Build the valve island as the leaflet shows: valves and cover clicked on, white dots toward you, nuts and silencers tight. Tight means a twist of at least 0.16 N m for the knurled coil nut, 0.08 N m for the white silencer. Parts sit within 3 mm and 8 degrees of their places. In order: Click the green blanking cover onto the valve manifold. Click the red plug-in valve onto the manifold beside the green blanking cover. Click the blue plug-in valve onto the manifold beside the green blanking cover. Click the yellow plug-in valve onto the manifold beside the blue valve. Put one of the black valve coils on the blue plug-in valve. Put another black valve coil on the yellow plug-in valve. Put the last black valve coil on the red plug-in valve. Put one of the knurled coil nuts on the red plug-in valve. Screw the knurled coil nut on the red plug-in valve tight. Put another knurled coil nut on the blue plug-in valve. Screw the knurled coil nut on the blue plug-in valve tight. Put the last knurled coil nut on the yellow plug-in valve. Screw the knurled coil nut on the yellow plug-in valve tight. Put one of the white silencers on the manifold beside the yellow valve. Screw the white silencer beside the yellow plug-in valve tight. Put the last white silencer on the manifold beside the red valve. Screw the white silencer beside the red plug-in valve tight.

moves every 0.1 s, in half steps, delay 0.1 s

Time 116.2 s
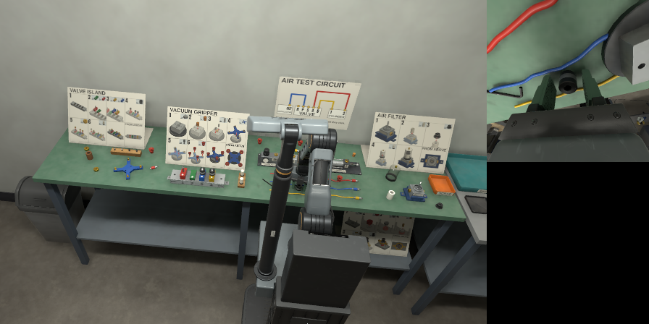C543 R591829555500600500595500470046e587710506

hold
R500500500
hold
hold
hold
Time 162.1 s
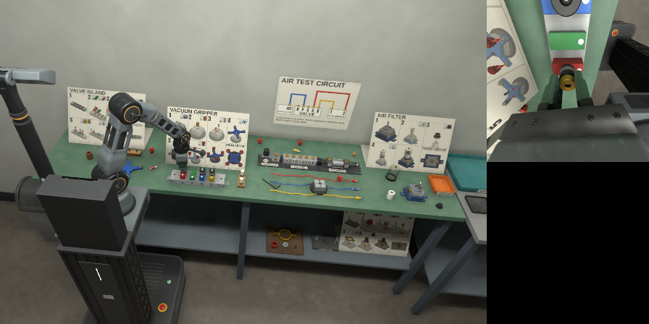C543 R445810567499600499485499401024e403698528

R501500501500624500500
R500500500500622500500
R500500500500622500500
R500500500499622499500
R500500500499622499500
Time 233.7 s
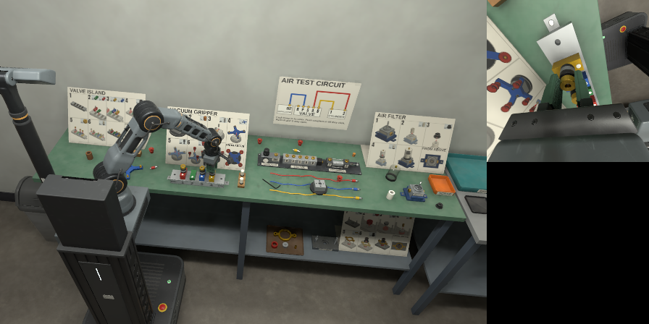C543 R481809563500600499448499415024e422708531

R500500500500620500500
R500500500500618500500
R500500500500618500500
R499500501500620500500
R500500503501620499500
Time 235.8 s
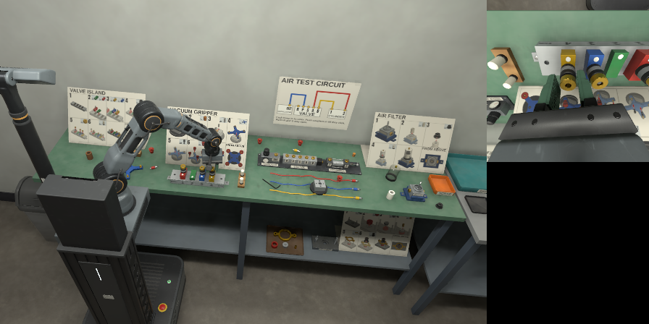C543 R481810563500600500402500480031e422708531

R500498500500378500500
R499500499500378500500
R499500499500378500500
R500500500500378500500
R501500501500378500500
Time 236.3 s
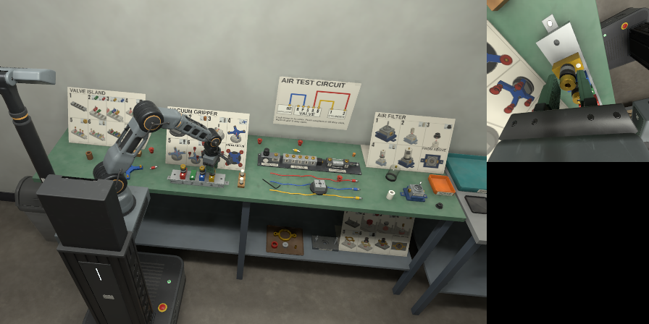C543 R481809563500600500474500403031e422708531

R500500500500378500500
R500500500500378500500
R500500500500378500500
R500500500499376499500
R500500500499378499500
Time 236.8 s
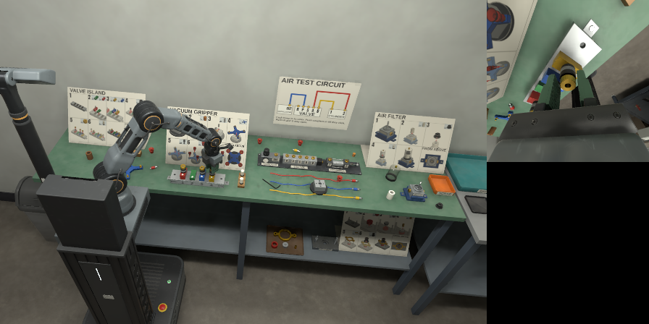C543 R481809563500600500582500442031e422708531

R499500501500378500500
R500500500499378501500
R500500500500378500500
R500500500500378500500
R500500500500378500500
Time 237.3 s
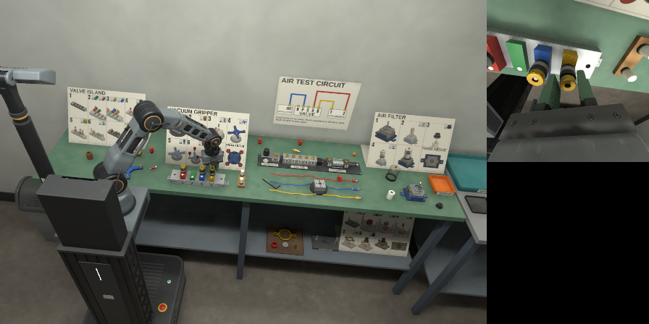C543 R481809563500600500588500547031e422708531

R500500500500376500500
R500500500500378500500
R500500500500378500500
R500500500500386500483
R500500500500426500500
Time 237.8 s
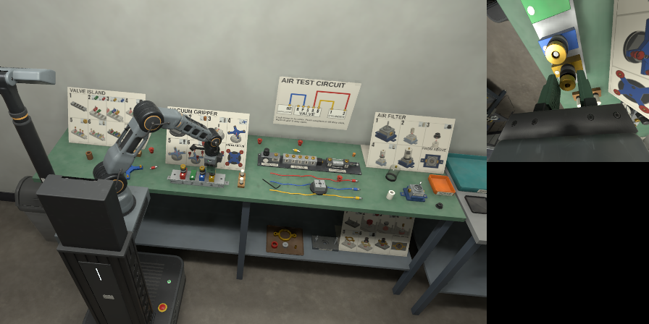C543 R481809563500600500508500600031e422708531

hold
hold
R500500500500500500500
hold
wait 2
R500500500501550499500
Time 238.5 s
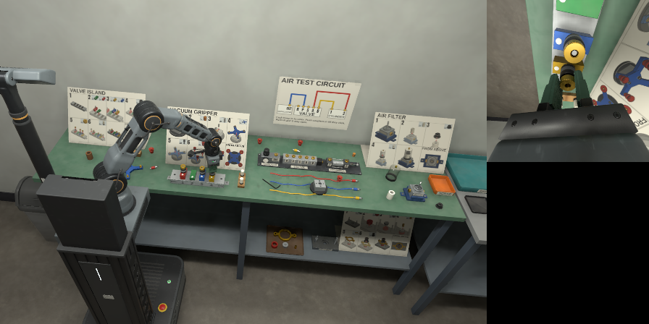C543 R481809563499600500476500597024e422708531

R500500500501598499500
R500500500500620500500
R500500500500622500500
R500500500500624500500
R500500500500622500500
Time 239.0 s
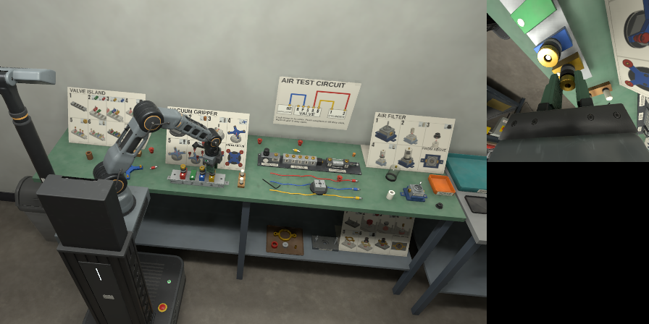C543 R481810563500600500560500580024e422708531

R500500500500622500500
R500500500500622500500
R500500500500624500500
R500500500500622500500
R500500500500622500500
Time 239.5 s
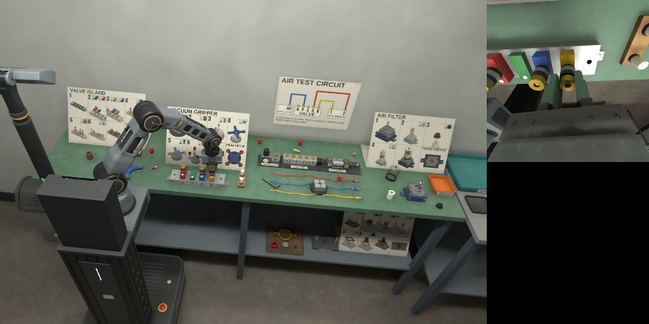C543 R481810563500600499598500482024e422708531

R500500500500622500500
R500500500501624499500
R500500500501624499500
R500500500500622500500
R500500500500622500500
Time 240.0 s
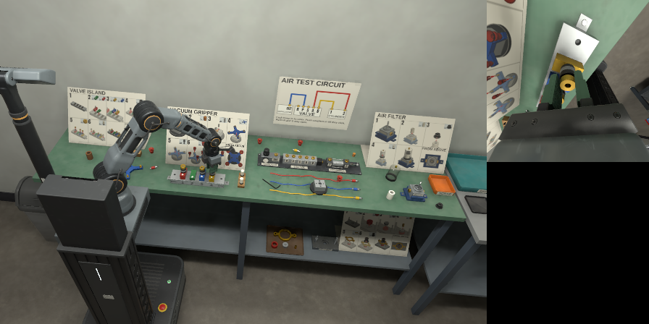C543 R481810563500600500528500404024e422708531

R500500500500622500500
R500500500500622500500
R500500500500622500500
R500500500501624499500
R500500500501622499500
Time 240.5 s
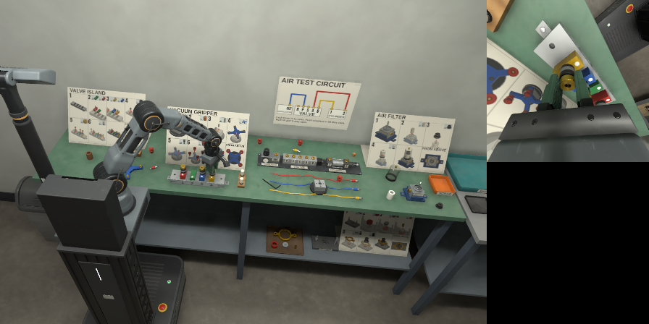C543 R481810563500600499427499432024e422708531

R500500500500622500500
R500500500500622500500
R500500500500624500500
R500500500500624500500
R500500500500614500514
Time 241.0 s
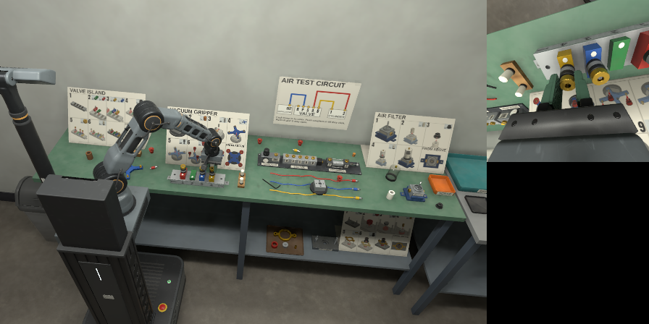C543 R481810563500600500407500536024e422708531

R500500500500572500507
R500500500500528500500
hold
hold
hold
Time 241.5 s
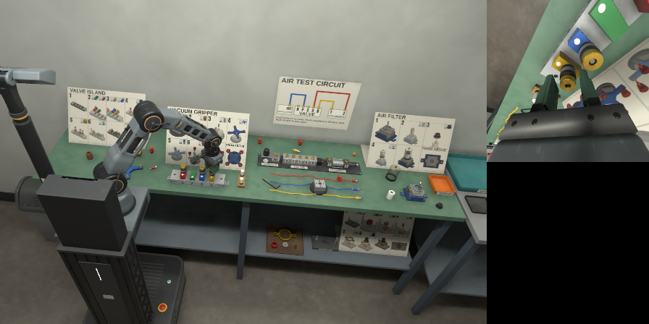C543 R481810563499600500431500572031e422708531

hold
hold
hold
R500500500500452500500
R500500500500402500500
R500500500500380500500
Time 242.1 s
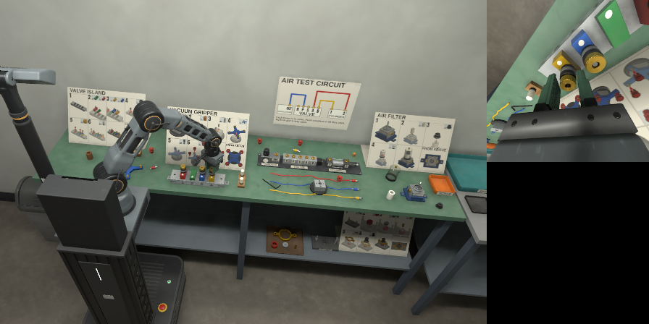C543 R481810563500600500411500545031e422708531

R500500500500378500500
R500498500500378500500
R500498500500378500500
R500500500500378500500
R500500500500376500500
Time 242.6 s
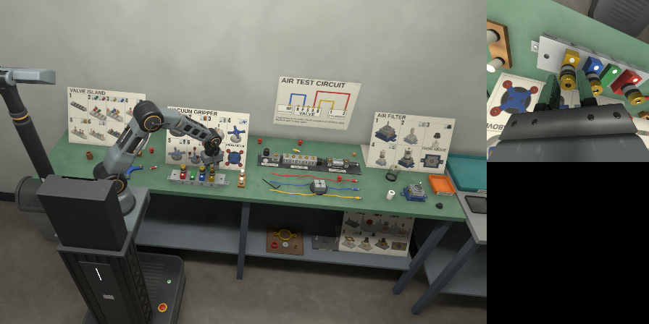C543 R481810563500600500420500440031e422708531

R500500500500378500500
R500500500500378500500
R500500500500378500500
R500500500500378500500
R500500500500376500500
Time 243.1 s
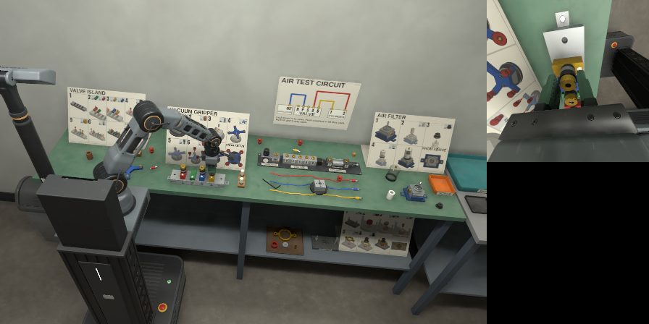C543 R481810563500600500517500402031e422708531

R500500500500376500500
R500500500500378500500
R500500500499378499500
R500500500499378499500
R499500501500378500500
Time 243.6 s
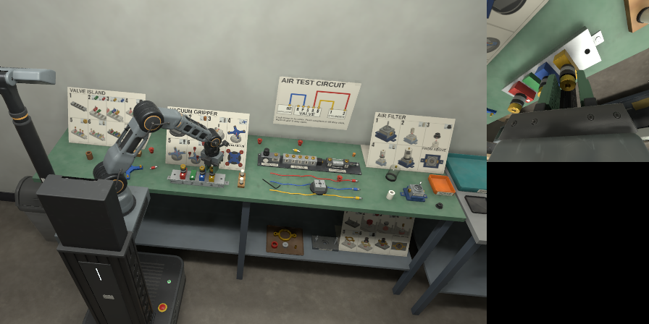C543 R481810563500600500596500472031e422708531

R500500500499378501500
R500500500500378500500
R500500500500378500500
R500500500500378500500
R500500500500378500500
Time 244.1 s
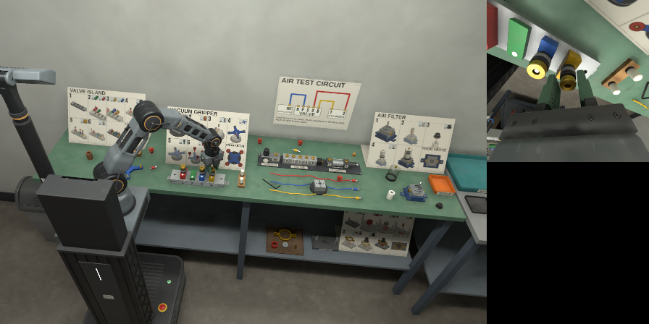C543 R481810563500600500568500573031e422708531

R500500500500378500500
R500500500500378500500
R500500500500386500483
R500500500500426500500
hold
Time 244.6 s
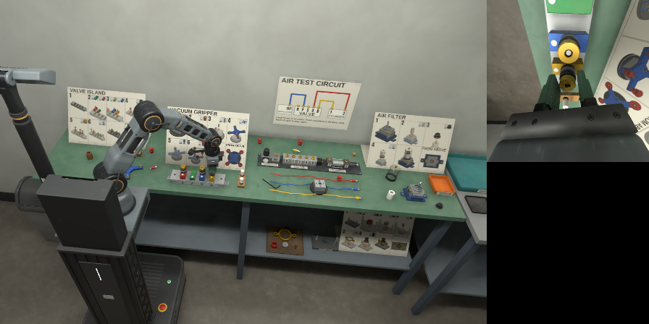C543 R481810563499600500478500598028e422708531

hold
R500500500500500500500
hold
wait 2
R500500500500550500500
R500500500500598500500
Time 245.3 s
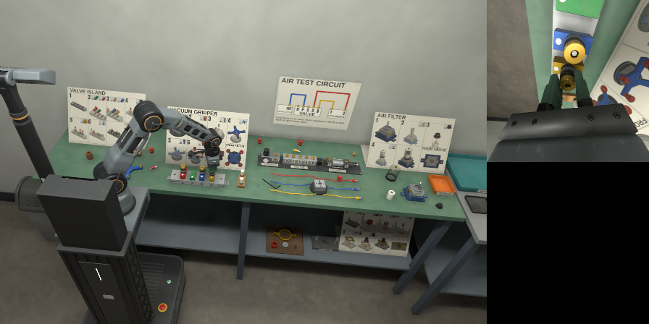C543 R481810563499600500479500598024e422708531

R500500500500620500500
R500500500500622500500
R500500500500624500500
R500500500500624500500
R500500500500622500500
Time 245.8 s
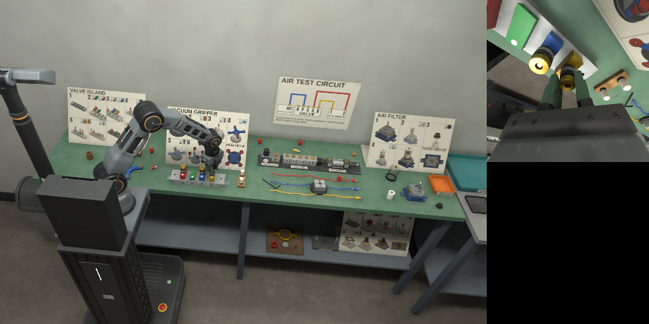C543 R481810563500600500577500564024e422708531

R500500500500622500500
R500500500500622500500
R500500500500622500500
R500500500500622500500
R500500500500624500500
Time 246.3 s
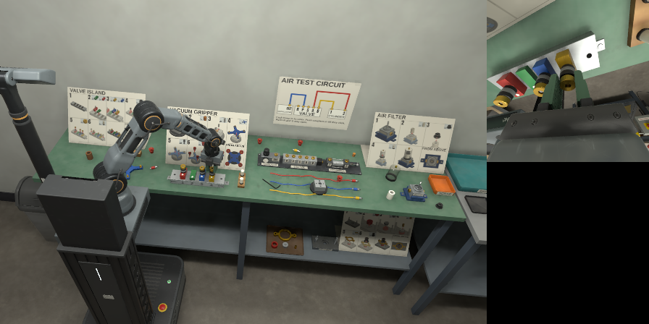C543 R481810563500600500587500451024e422708531

R500500500500624500500
R500500500500622500500
R500500500500622500500
R500500500500622500500
R500500500500622500500
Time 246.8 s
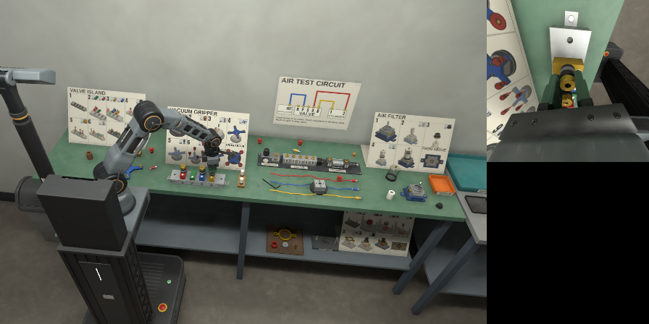C543 R481810563500600500495500400024e422708531

R500500500500622500500
R500500500500622500500
R500500500500622500500
R500500500500624500500
R500500500501624499500
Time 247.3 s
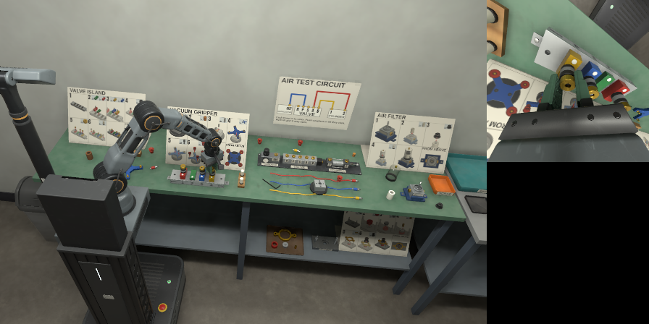C543 R481810563500600499408499460024e422708531

R500500500501622499500
R500500500500622500500
R500500500500622500500
R500500500500614500514
R500500500500574500507
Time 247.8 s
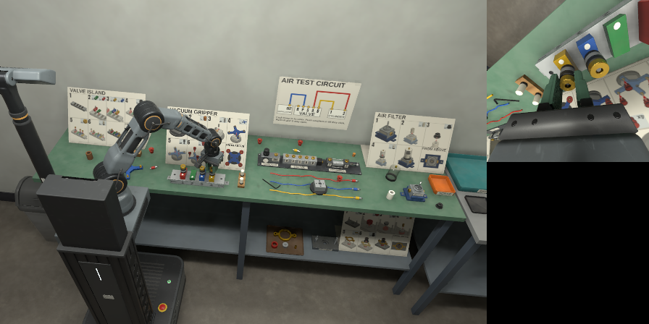C543 R481810563500600500422500562024e422708531

R500500500500530500500
hold
hold
hold
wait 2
R500498500500450500500
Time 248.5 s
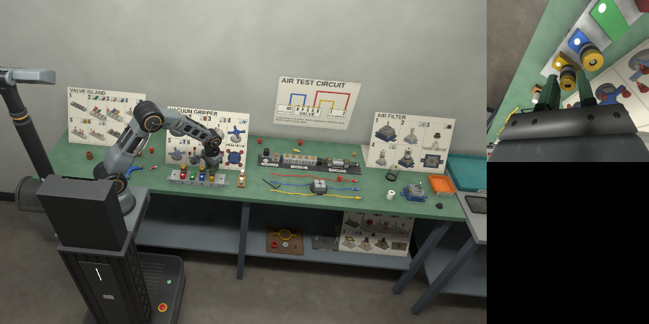C543 R481810563500600500431500572031e422708531

R500498500500402500500
R500500500500380500500
R500500500500378500500
R500500500500376500500
R500500500500378500500
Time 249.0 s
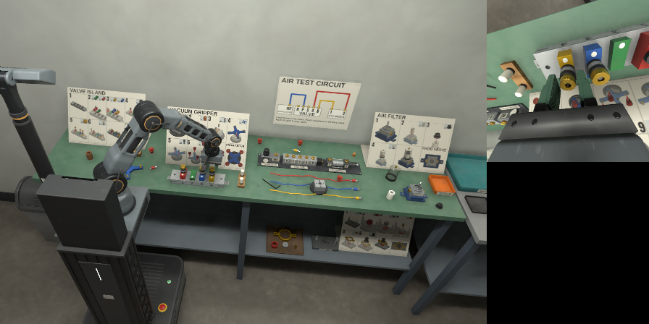C543 R481810563500600500400500491031e422708531

R500500500500378500500
R500500500500378500500
R500500500500378500500
R500500500500378500500
R500500500500376500500
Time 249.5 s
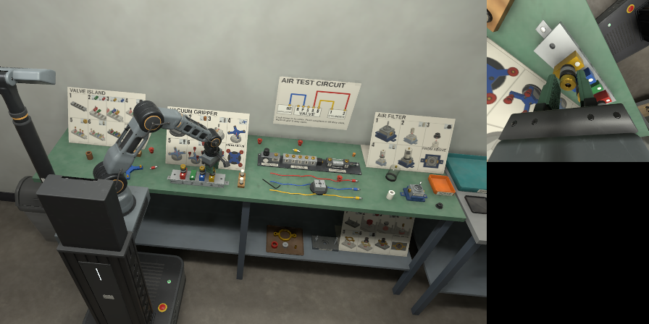C543 R481810563500600500463500407031e422708531

R500500500500378500500
R500500500500378500500
R500500500499378499500
R500500500499378499500
R500500500500376500500
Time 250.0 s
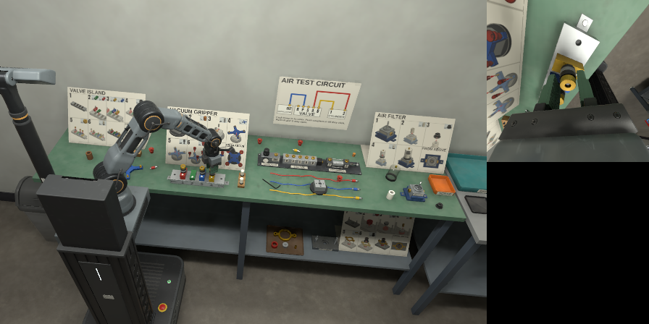C543 R481810563500600500567500426031e422708531

R500500500499378501500
R500500500500378500500
R499500501500378500500
R500500500500378500500
R500500500500378500500
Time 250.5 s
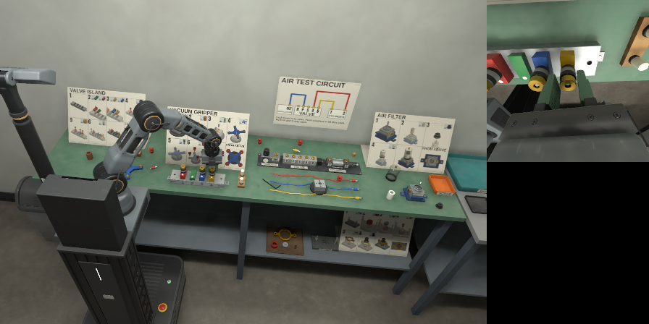C543 R481810563500600500596500527031e422708531

R500500500500378500500
R500500500499378499500
R500500500499378499500
R500500500500376500500
R500498500500386500483
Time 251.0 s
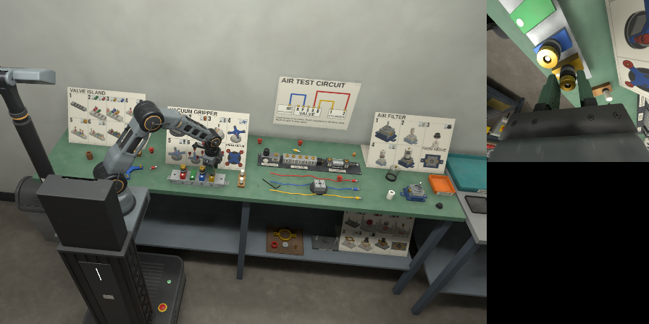C543 R481810563500600499530501595031e422708531

R500500500500428500500
R500500500500472500500
hold
hold
hold
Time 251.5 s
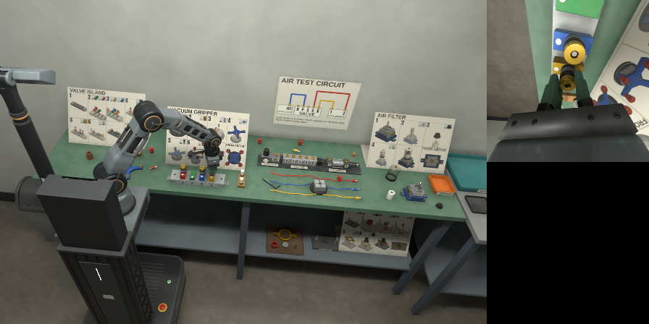C543 R481810563500600499476500597024e422708531

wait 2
R500500500500548500500
R500500500500598500500
R500500500500620500500
R500500500500622500500
R500500500501622499500
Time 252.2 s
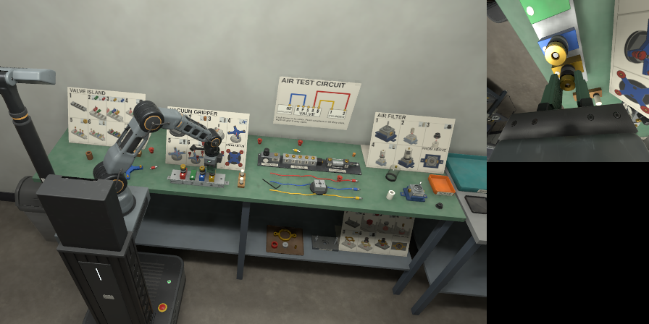C543 R481810563500600499541501591024e422708531

R500500500501622499500
R500500500500622500500
R500500500501624501500
R500500500500624500500
R500500500500622500500
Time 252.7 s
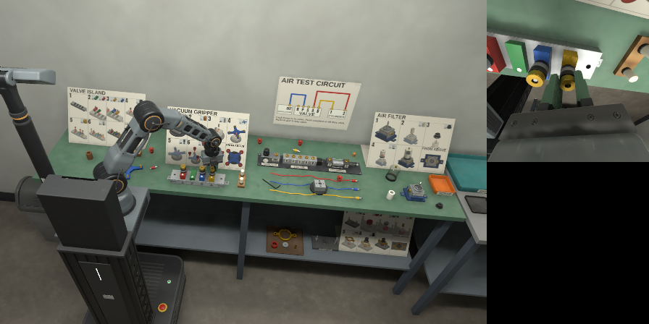C543 R481810563500600500600500504024e422708531

R500500500500622500500
R500500500500622500500
R500500500500622500500
R500500500500622500500
R500500500500622500500
